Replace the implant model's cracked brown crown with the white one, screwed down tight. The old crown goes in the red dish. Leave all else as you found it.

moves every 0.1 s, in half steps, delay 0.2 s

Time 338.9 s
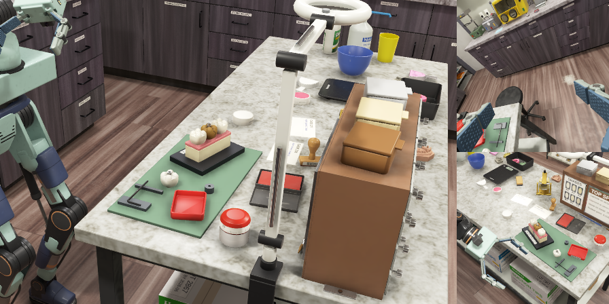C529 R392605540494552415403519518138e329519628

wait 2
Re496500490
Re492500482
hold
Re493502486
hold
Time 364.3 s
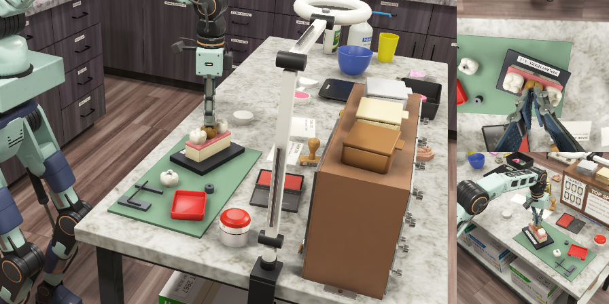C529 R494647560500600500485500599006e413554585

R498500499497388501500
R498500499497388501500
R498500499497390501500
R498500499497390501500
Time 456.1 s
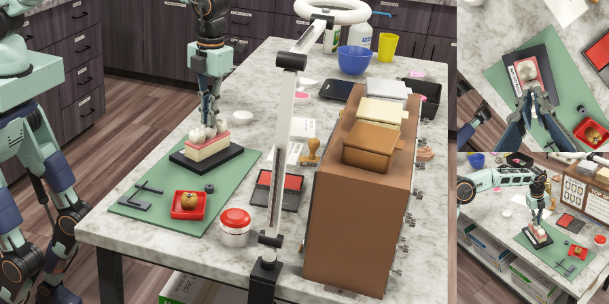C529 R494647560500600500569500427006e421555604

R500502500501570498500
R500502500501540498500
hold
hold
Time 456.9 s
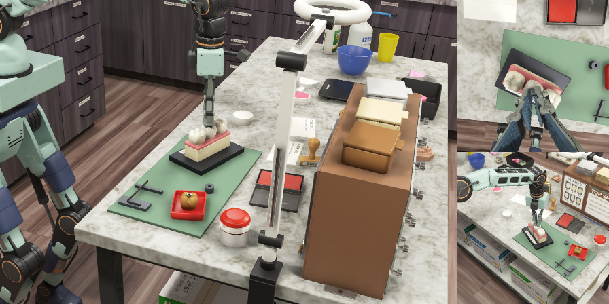C529 R494647560500600500508500400009e423556607

R500498500497394501500
R500500500497392501500
R500498500499392502500
R501500498499392502500
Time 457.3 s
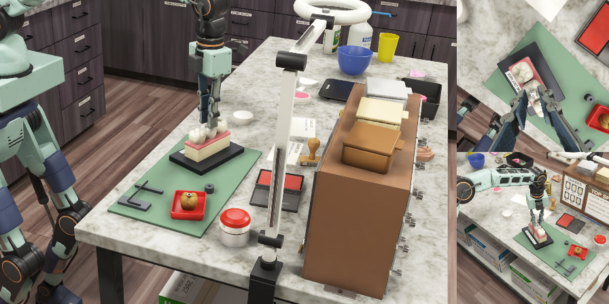C529 R494647560500600500566500425022e421555604

R500500500499390502500
R500500500498392499500
R500500500498392499500
R500500500499392502500
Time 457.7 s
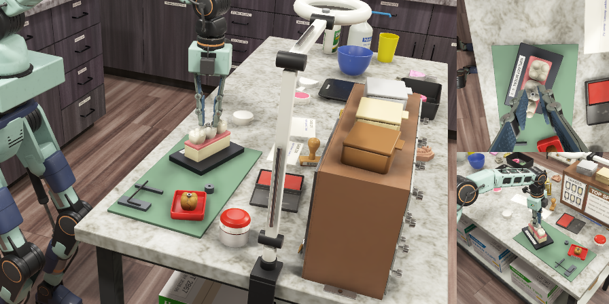C529 R494647560500600500600500496022e419554599

R500500500499392502500
R501500498497392501500
R498498499497392501500
R500500500499392502500
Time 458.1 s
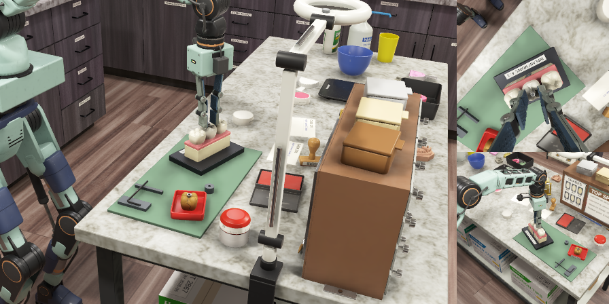C529 R494647560500600500572500570022e417553595

R500500500499392502500
R500500500497392501500
R500500500497392501500
R500500500499392502500
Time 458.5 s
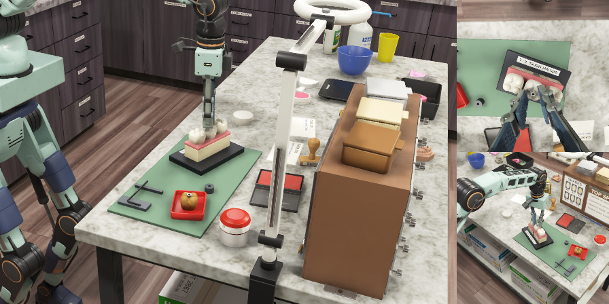C529 R494647560500600500499500600022e415553590

R501502498499392502500
R500500500498392499500
R499500502498392499500
R500500500497392501500
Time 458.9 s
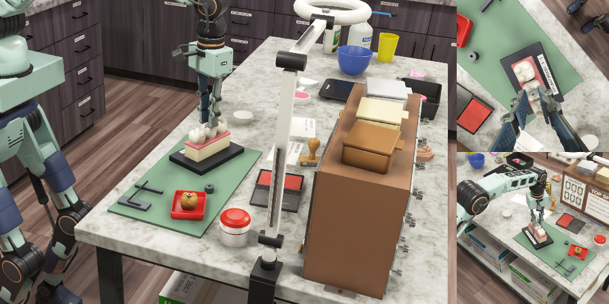C529 R494647560500600500427500568022e413554585

R498502499499392502500
R500500500499392502500
R500500500497392501500
R500500500497396501500
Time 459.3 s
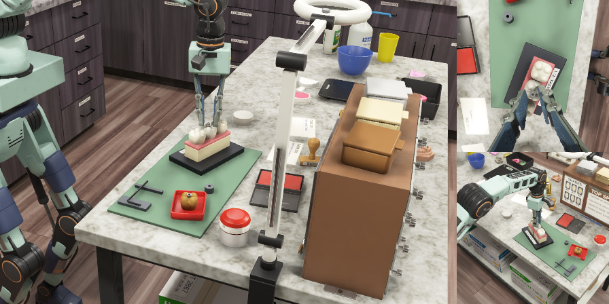C529 R494647560500600500400500494022e411554581

R500500500500418500500
R501500498500448500478
R500500500500484500500
R499500502500518500500
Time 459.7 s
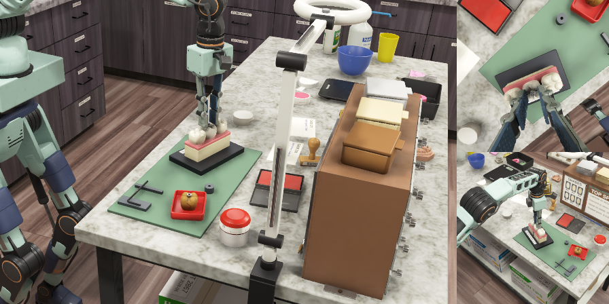C529 R494647560500600500429500429022e410556577

R500500500500560500500
R498500499503592499500
R498500499503606499500
R500500500503608499500
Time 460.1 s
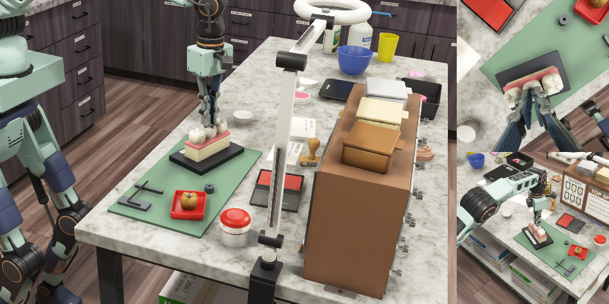C529 R494647560500600500422500437006e410556578

R500500500502608501500
R500500500502608501500
R500500500500608500500
R500500500500608500500
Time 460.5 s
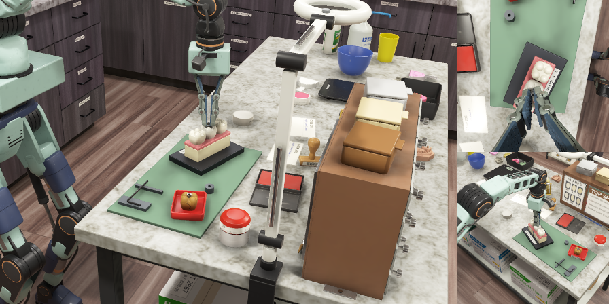C529 R494647560500600500401500512006e411554582

R500500500503608499500
R500500500503608499500
R500500500503610499500
R500500500500608500500
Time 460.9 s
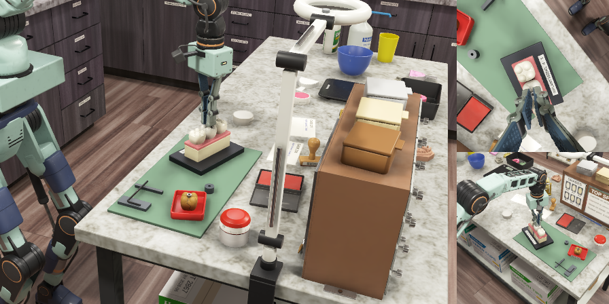C529 R494647560500600500448500586006e414553588

R500500500501608498500
R500500500503606499500
R500500500503608499500
R500500500503608499500
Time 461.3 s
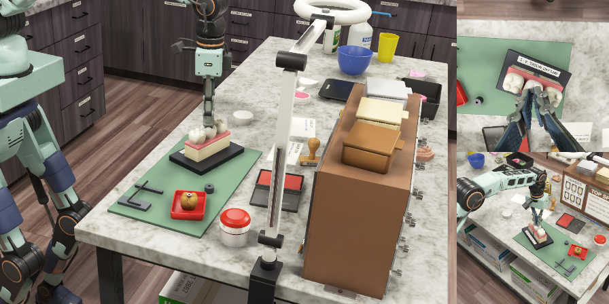C529 R494647560500600500526500597006e416552592

R500500500501608498500
R500500500501610498500
R500500500503610499500
R500500500503604499500
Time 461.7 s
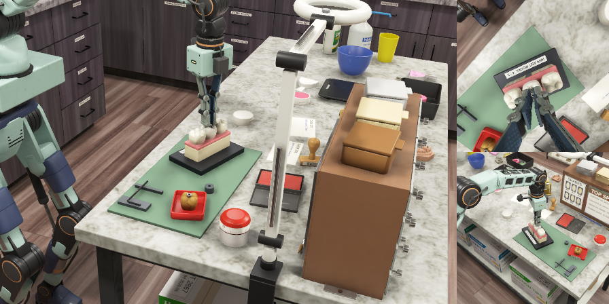C529 R494647560500600500588500548006e418553597

R500500500500580500500
R500500500500474500500
R500500500500446500500
hold
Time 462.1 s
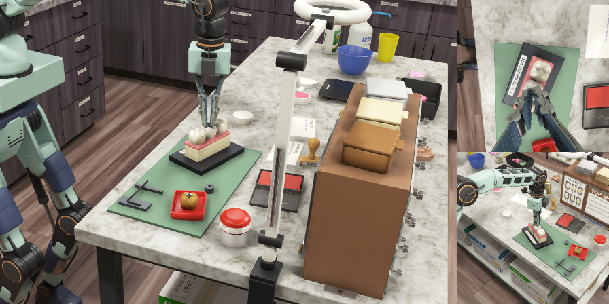C529 R494647560500600500599500489007e419553600

hold
hold
R500500500500500500510
hold
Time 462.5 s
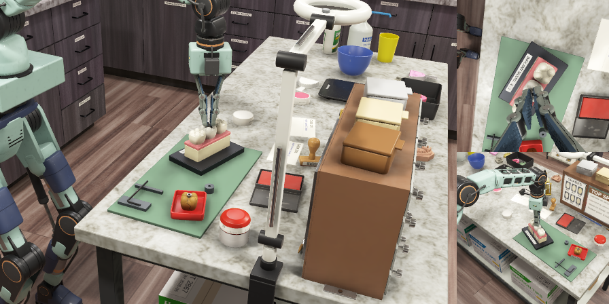C529 R494647560500600500599500513006e418553598

hold
hold
R500494500
R497478497500496500500
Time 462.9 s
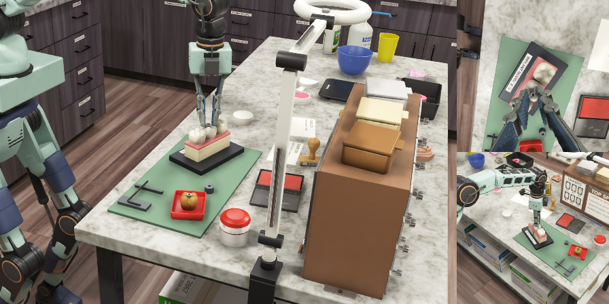C529 R494647560500600500599500513016e418553598

R491468490500484500500
R477476471498454499500
R463492453497426501500
R456500444499410502500
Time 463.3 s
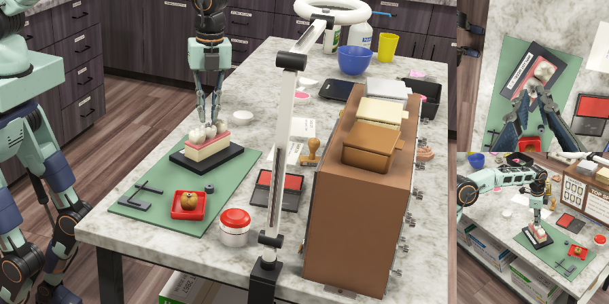C529 R493642558500600500597500522016e416551597

R453502440499402502500
R451504439497400501500
R451506439497400501500
R451512439497398501500
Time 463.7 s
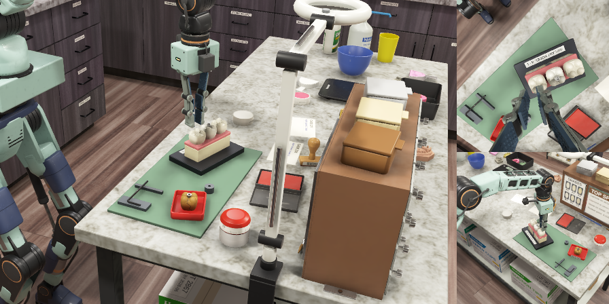C529 R484642547500600500569500572016e411549590

R450518437497398501503
R451526439499400504500
R453534440499400504500
R454544438497400501500
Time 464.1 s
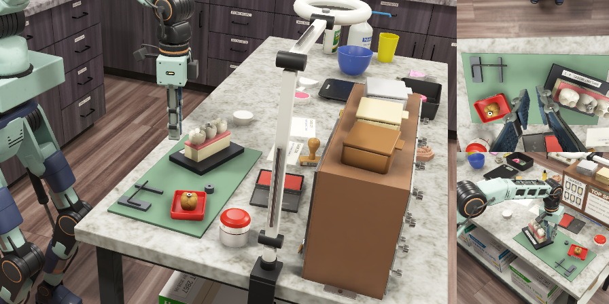C529 R474645534501600500501500600017e404547580

R453550440498404499500
R455550445497410501500
R463546453499422502500
R473534465499442502503
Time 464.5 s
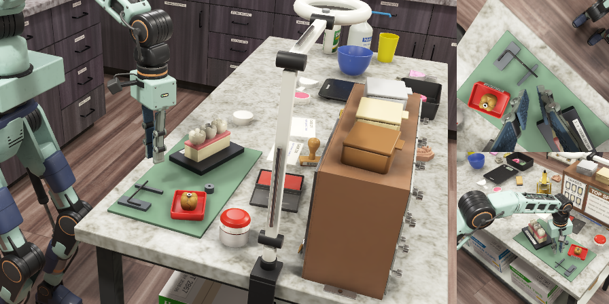C529 R463655520500600500427500569019e396552567

R481522477498462499500
R491510490498482499500
hold
hold
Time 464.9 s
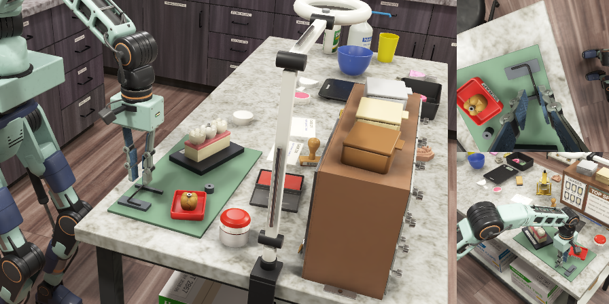C529 R458661513500600500407500538022e394554562

hold
hold
hold
R497516501500502500496
R496532500500504500500
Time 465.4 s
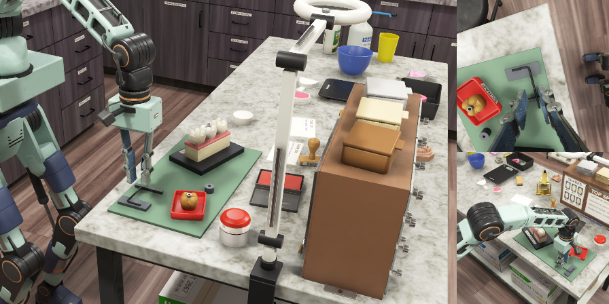C529 R457662513500600500407500536022e394554562

R496538499
R498530499
R500516500
hold
